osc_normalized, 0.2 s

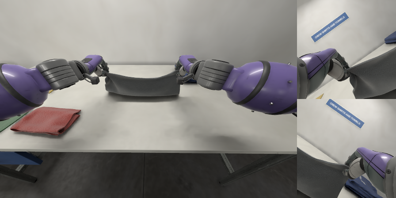R 660 -144 955, 62 6 -78, 78 8 62, 0, tips 17 43 123, 21 57 125, 4 56 125, -12 53 122. L 661 209 956, 62 -6 -79, -78 8 -62, 0, tips 14 -44 121, 21 -57 125, 4 -57 125, -13 -52 122. Base. Head 0 40. Camera 209 0 1169, 76 0 -64, 0 -100 0

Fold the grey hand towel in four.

[-0.095, 0.005, -0.085, 0.001, 0.008, -0.014, 1.00, 0.000, 0.000, 0.000, 0.000, 0.000, 0.000, 0.000, 0.000, 0.000, 0.000, 0.000, 0.000, -0.096, -0.001, -0.085, 0.000, 0.005, 0.008, 1.00, 0.000, 0.000, 0.000, 0.000, 0.000, 0.000, 0.000, 0.000, 0.000, 0.000, 0.000, 0.000, 0.000, 0.000, 0.000, 0.000, 0.000]
